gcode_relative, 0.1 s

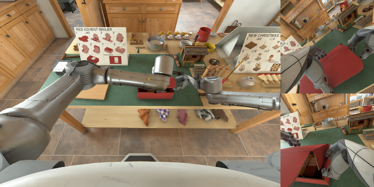R 602 -233 852, 1 71 -70, 98 -14 -13, 40, tips 14 24 133, 25 80 135, 6 80 135, -11 82 132. L 576 -112 916, -5 0 -100, -100 0 5, 104, tips 8 18 128, 25 -121 130, 7 -122 131, -11 -121 127. Base. Head 0 54. Camera 125 -1 1428, 58 0 -81, 0 -100 0

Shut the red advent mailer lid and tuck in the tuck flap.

T1 G91 G1 X0.0 Y0.0 Z0.0 A0.0 B0.0 C0.0 S43.6
T2 G91 G1 X2.6 Y0.1 Z-4.7 A0.0 B-2.7 C0.1 S103.7
